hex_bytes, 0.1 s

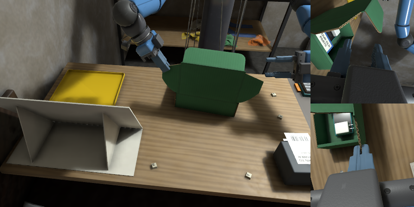R 33 492 682, 57 82 -10, -22 3 -97, 2. L 372 465 641, -94 21 26, -6 -88 47, 38. Base. Camera 683, 0 70 71, 100 0 0

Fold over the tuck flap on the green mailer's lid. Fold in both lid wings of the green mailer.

800800800800800800FEB84A7E57F28B86E79A798B800800800
